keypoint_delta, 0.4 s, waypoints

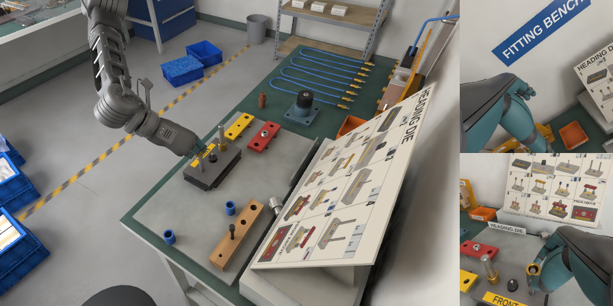R -103 513 494, 28 87 42, 83 1 -57, 10, tips 15 30 124, 15 65 125, 6 45 63, -10 42 56. L 320 161 683, 0 100 0, -83 0 56, 96, tips 15 12 123, 21 -106 124, 4 -106 125, -13 -107 122. Camera 658, -2 74 67, 100 3 0

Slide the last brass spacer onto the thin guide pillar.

R501562501509499494493499505t502518494i503482494m500500500r500500500 L500500500
